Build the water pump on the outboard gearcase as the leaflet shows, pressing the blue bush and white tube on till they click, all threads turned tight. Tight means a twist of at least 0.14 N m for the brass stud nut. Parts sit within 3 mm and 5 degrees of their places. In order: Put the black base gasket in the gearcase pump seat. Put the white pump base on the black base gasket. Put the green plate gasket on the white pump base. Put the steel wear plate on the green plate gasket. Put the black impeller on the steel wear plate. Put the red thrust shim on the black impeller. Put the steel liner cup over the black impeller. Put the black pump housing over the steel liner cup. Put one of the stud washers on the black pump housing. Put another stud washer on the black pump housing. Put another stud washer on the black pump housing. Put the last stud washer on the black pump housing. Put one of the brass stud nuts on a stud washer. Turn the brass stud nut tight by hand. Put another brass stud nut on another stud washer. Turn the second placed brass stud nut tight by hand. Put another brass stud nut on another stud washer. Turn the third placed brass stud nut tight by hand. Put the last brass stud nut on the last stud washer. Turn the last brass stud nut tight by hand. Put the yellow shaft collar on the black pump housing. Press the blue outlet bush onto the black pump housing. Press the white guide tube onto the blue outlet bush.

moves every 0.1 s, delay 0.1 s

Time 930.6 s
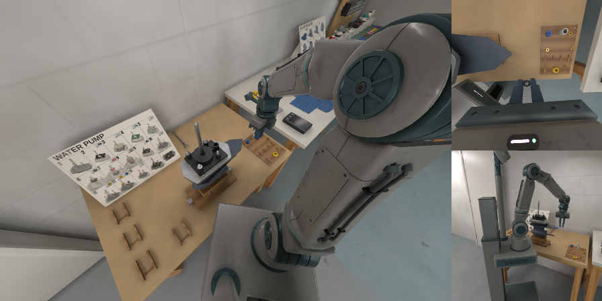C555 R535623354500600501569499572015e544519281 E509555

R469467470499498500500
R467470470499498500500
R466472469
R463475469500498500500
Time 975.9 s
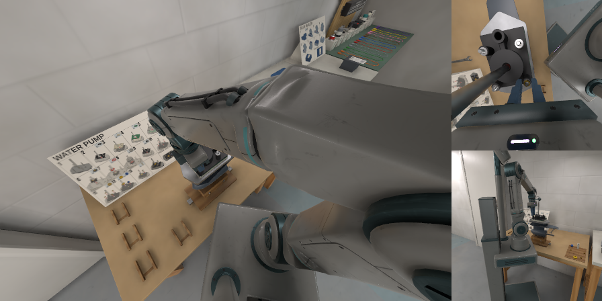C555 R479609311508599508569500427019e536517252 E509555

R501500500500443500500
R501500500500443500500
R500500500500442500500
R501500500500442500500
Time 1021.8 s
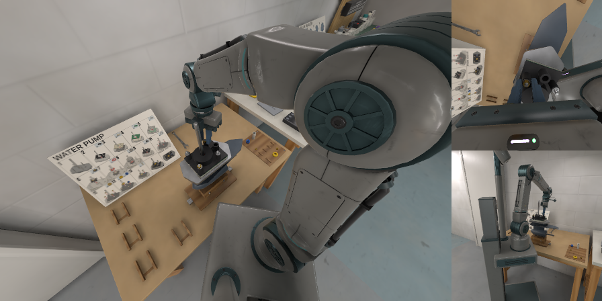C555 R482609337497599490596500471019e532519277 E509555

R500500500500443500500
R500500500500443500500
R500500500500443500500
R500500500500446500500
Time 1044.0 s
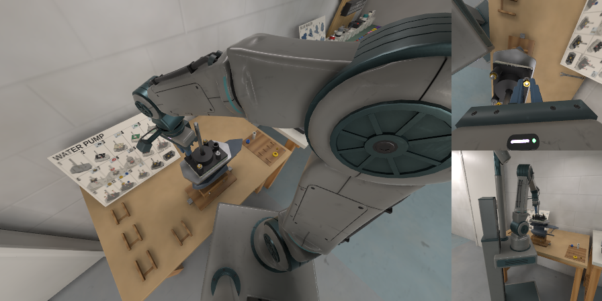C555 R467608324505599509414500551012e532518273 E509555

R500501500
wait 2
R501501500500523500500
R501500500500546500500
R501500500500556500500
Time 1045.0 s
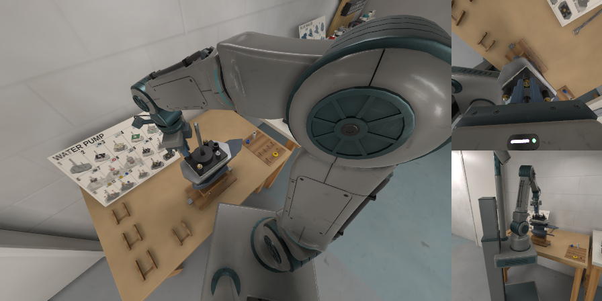C555 R467608324510599500500500600012e530519277 E509555

R500500500500556500500
R500500500500556500500
R500500500500553500500
R500500500500534500500
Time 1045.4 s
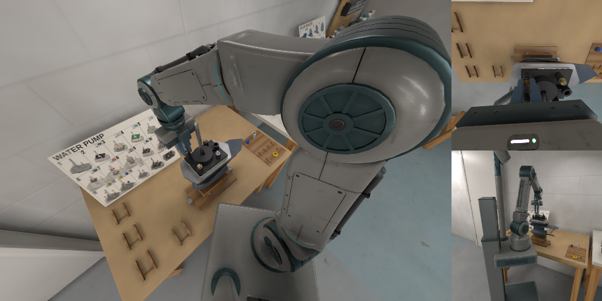C555 R467608324507599492573500568012e529519279 E509555

R500500500500513500500
hold
hold
R501500500500477500510
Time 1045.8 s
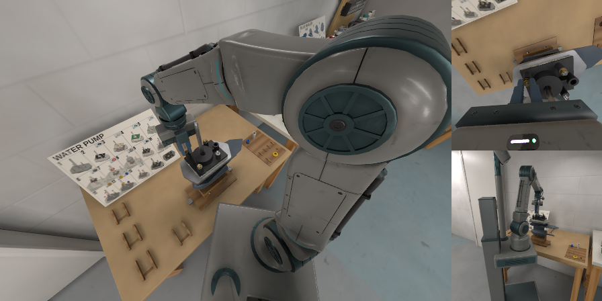C555 R467608324505599491586500551012e529519278 E509555

R501500500500453500507
R500500500500443500500
R500500500500443500500
R500500500500442500500
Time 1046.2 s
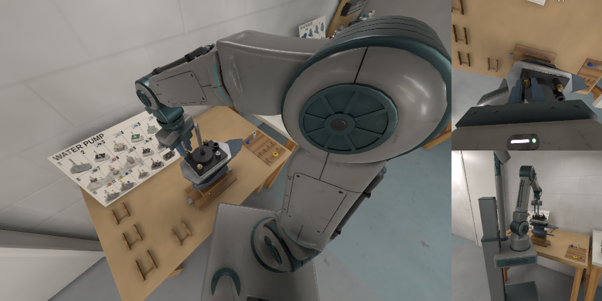C555 R467608324509599496538500592019e529519279 E509555

R500500500500442500500
R500500500500443500500
R500500500500443500500
R500500500500442500500
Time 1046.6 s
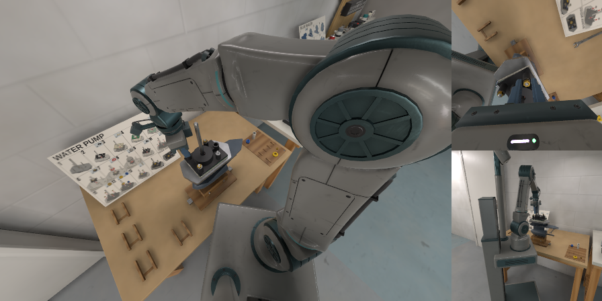C555 R467608324510599504457500590019e530519277 E509555

R501500500500446500500
R500499500500466501500
R500500500500487501500
R500500500500498500500
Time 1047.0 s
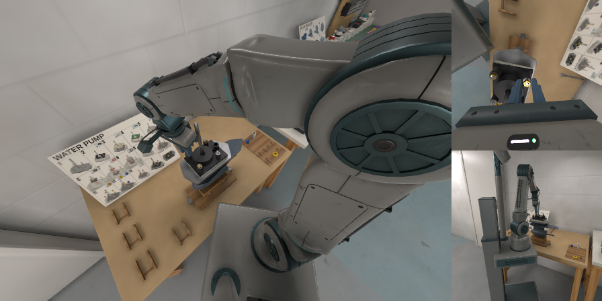C555 R467608324505599509413500549019e532518274 E509555

hold
R500499500500504500490
R500500500500523500500
R501500500500545500500
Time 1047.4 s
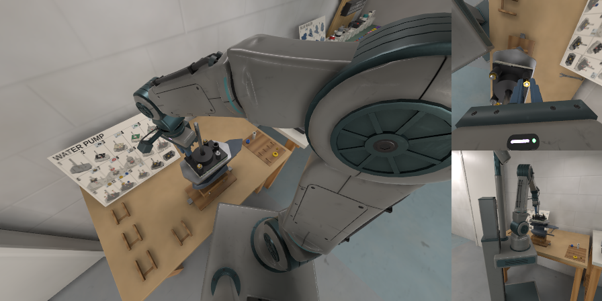C555 R467608324505599509415500553012e533518274 E509555

R501500500500556500500
R501500500500557500500
R501500500500557500500
R501500500500555500500
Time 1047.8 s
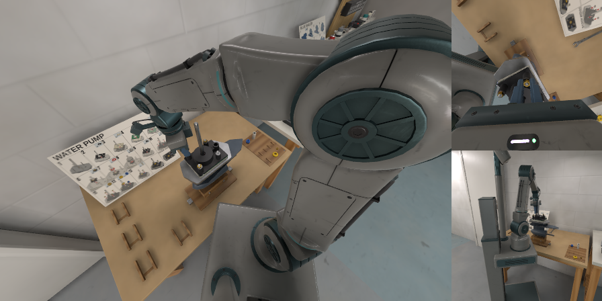C555 R467608324510600502478500597012e531519277 E509555

R500500500500542500500
R501500500500528500500
R501500500500521500500
R501500500500519500500
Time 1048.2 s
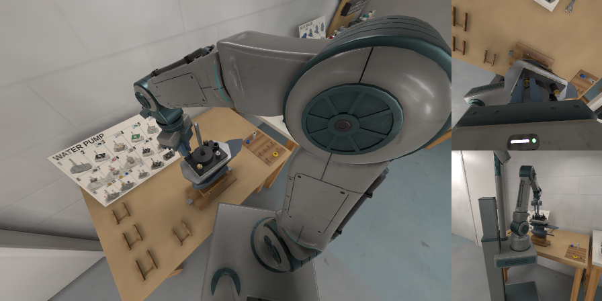C555 R467608324509600497533500594012e530519278 E509555

R501500500500519500500
R500500500500521500500
R500500500500534500500
R500500500500545500500
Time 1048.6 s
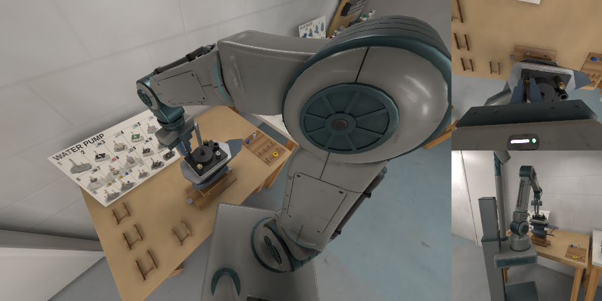C555 R467608324508600494560500580012e529519279 E509555

R500500500500533500500
hold
hold
R501500500500500500500
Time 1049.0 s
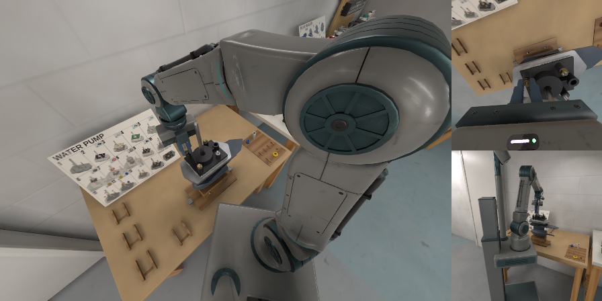C555 R467608324505600492586500552012e530519278 E509555

R501500500500496500510
R501500500500477500507
R501500500500456500500
R500500500500445500500
R500500500500442500500
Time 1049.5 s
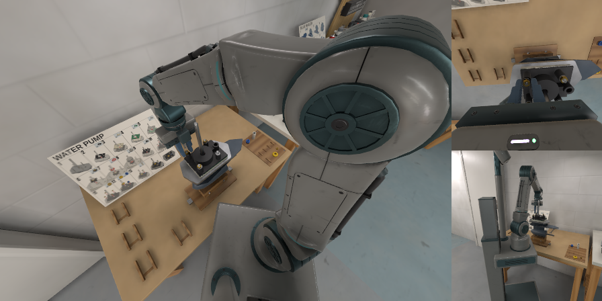C555 R467608324507600493565500576019e529519279 E509555

R500500500500442500500
R500499500501443500500
R500499500501443500500
R500500500500443500500
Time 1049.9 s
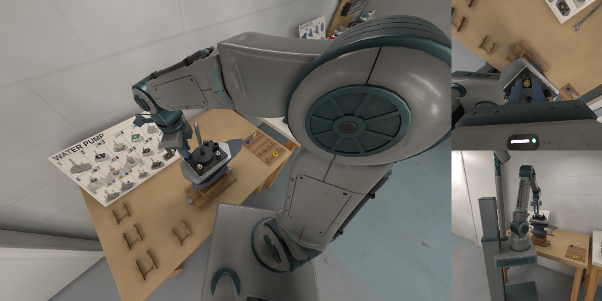C555 R467608324510600501487500599019e530519278 E509555

R500501500500442500500
R500500500500446500500
R501499499500466500500
R500500500500487500500
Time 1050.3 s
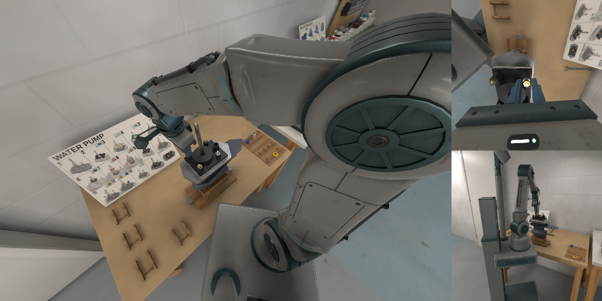C555 R467608324506599508419500558019e532518274 E509555

hold
hold
R500499500500524500490
R500499500500547500500
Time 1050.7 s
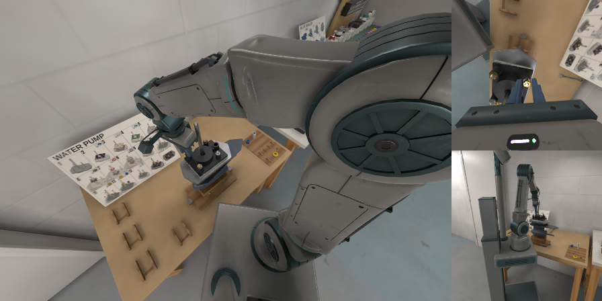C555 R467609324505599509412500548019e533518274 E509555

R500500500500557500500
R501500500500557500500
R501500500500557500500
R501500500500558500497
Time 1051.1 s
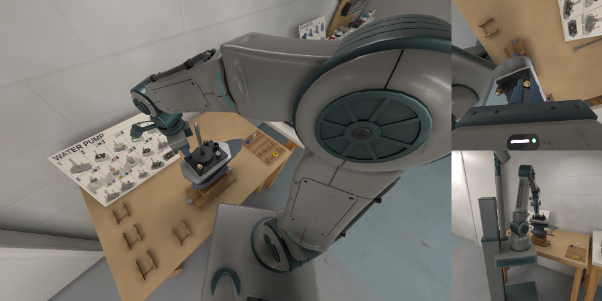C555 R467608324509599503468500595012e531519277 E509555

R501500500500558500497
R501500500500558500497
R501500499500557500500
R500500499500553500500
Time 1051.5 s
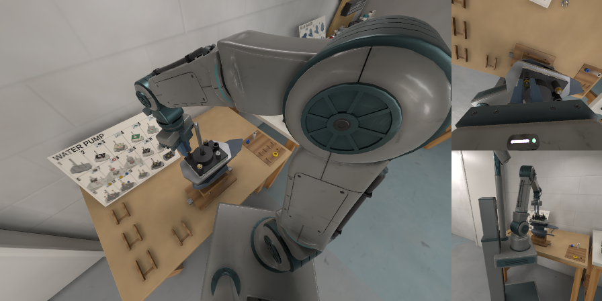C555 R467608324508600495549500587012e530519279 E509555

R500500499500534500500
R500500500500513500500
hold
hold
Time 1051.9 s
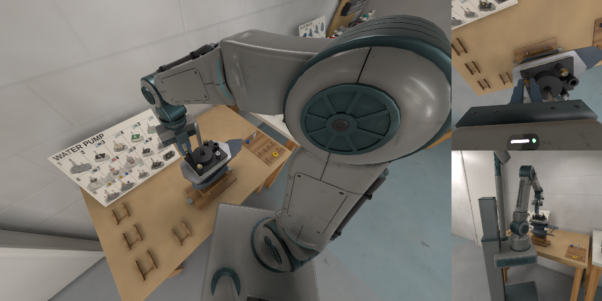C555 R467608324505600492586500552012e530519278 E509555

R501500500500477500507
R501500500500454500500
R500500500500443500500
R500500500500442500500
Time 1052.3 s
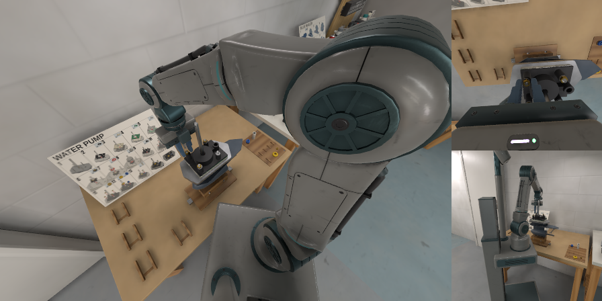C555 R467608324507600494565500576019e530519279 E509555

R500500500500442500500
R500500500500443500500
R500500500500443500500
R500500500500443500500
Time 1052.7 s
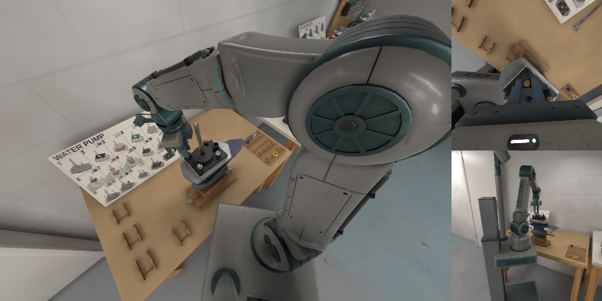C555 R467609324510600501487500599019e530519278 E509555

R501500500501442500500
R501500500501446500500
R500499499500466500500
R499500500500487500500
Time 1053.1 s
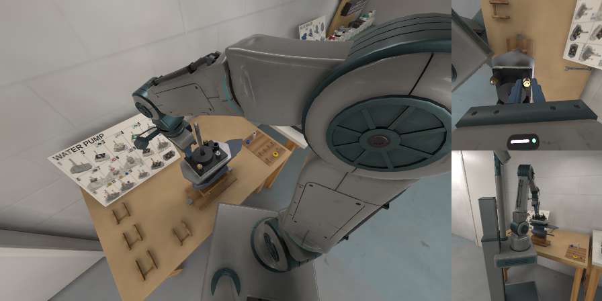C555 R467609324506599509418500558019e532518274 E509555

hold
hold
R501499500500524500490
R501500500500547500500
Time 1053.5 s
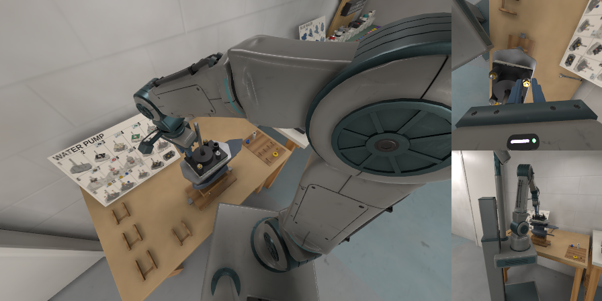C555 R467609324505599510412500548019e533518274 E509555

R501500500499557500500
R500500499499557500500
R500500499500557500500
R500500499500558500500
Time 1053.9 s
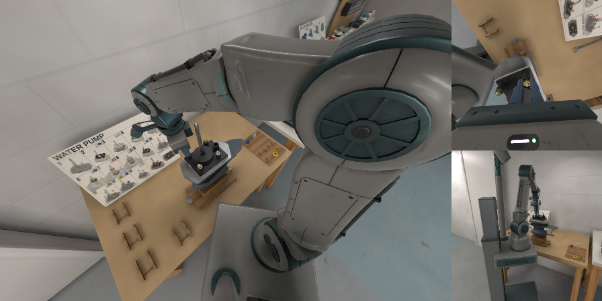C555 R467608324510599503468500595012e531519277 E509555

R500500499500558500500
R500500500500557500500
R500500500500557500500
R500500500500554500500
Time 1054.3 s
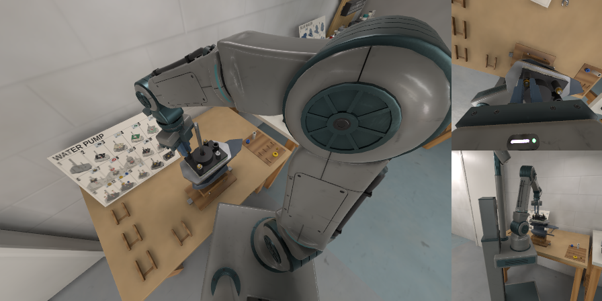C555 R467609324509600495549500587012e529519279 E509555

R500500500500535500500
hold
hold
hold
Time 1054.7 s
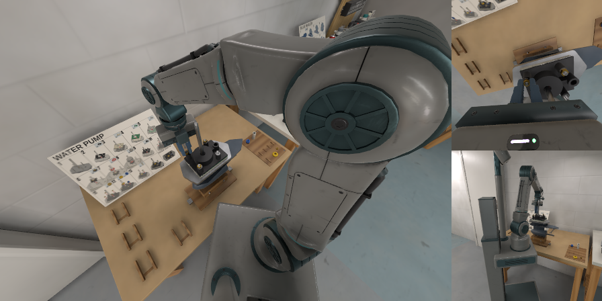C555 R467609324505600491586500552012e530519279 E509555

R501500500500477500510
R501500500500454500507
R500500500500443500500
R500500500500442500500
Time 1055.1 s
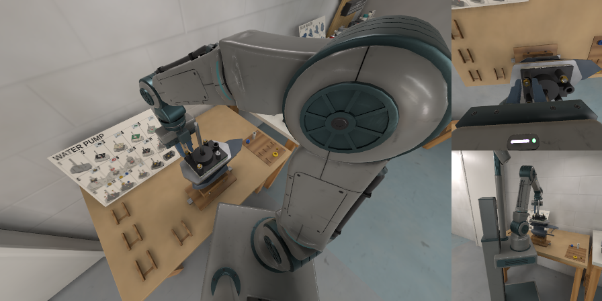C555 R467609324507600493565500576019e530519279 E509555

R500500500500442500500
R500500500500443500500
R500500500500443500500
R500500500500443500500
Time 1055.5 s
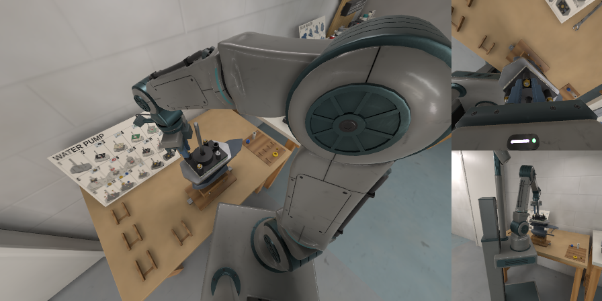C555 R467609324510599501487500599019e530519278 E509555

R501500500500442500500
R500500500500446500500
R500499500500466500500
R500500500500487500500
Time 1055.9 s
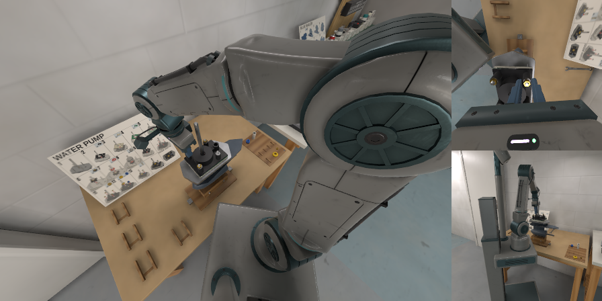C555 R467609324506599508419500558019e532518275 E509555

hold
hold
R500499500500524501490
R500499500500547500500
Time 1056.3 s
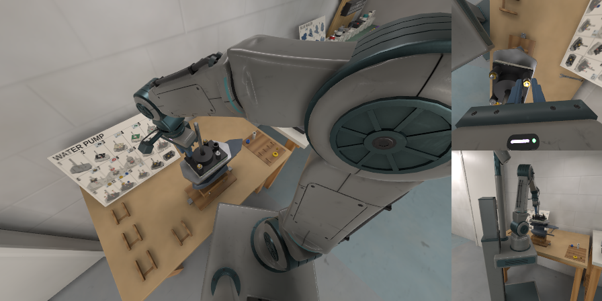C555 R467609324506599509412501548019e533518274 E509555

R501500500500557500500
R501500500500557500500
R501500500500557500500
R501500499500557500500
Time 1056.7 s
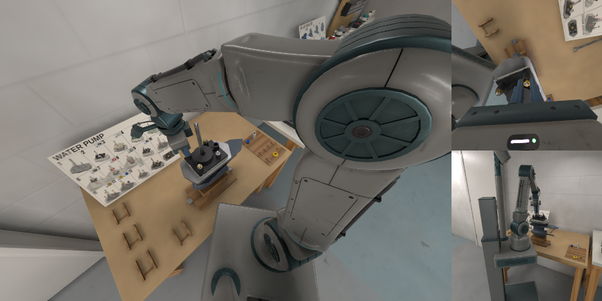C555 R467609324509600503468500595012e531519277 E509555

R501500499500558500500
R500500500500558499500
R500500500500558499500
R500500500500554500500
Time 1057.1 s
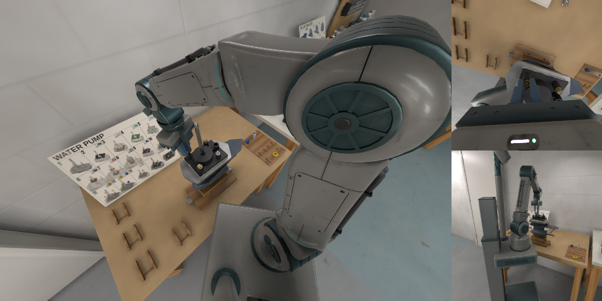C555 R467609324509600495549500587012e530519279 E509555

R500500500500534500500
hold
R501500500500502500500
hold
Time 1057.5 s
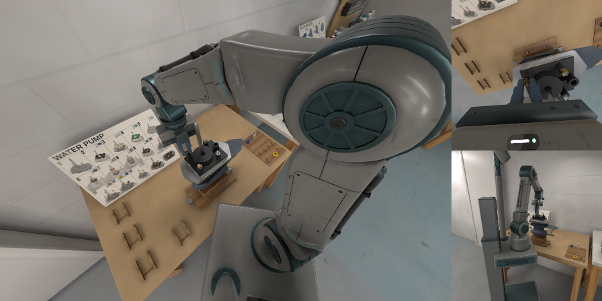C555 R467609324505599491586500552012e530519279 E509555

R501500500500496500510
R501500500500476500507
R500500500500455500500
R499500500501445500500
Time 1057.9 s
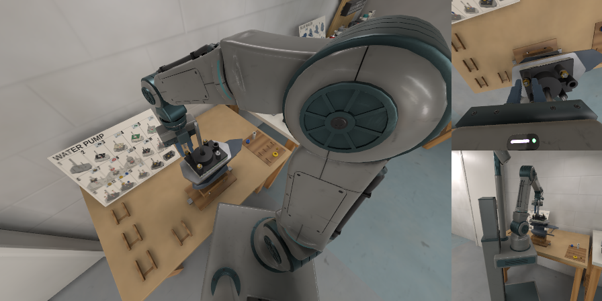C555 R467609324506599492578500563019e530519279 E509555

R500500500500443500500
R501500500500443500500
R500500500500443500500
R500499500500442500500
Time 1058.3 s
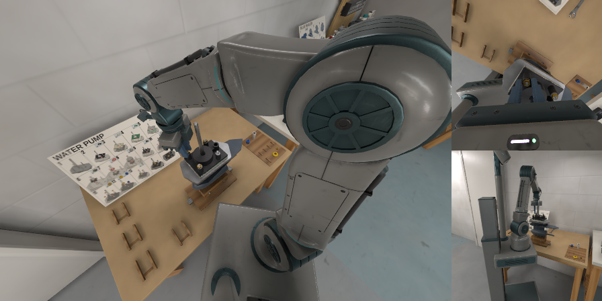C555 R467609324510599499508500600019e530519279 E509555

R500499500500442500500
R501500500500443500500
R500500500500447500500
R500500500500466500500
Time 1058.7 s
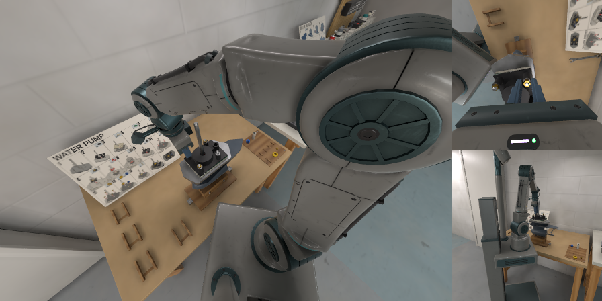C555 R467609324508599507431500573019e532518276 E509555

R500500500500487500500
hold
hold
R500500500500523500490
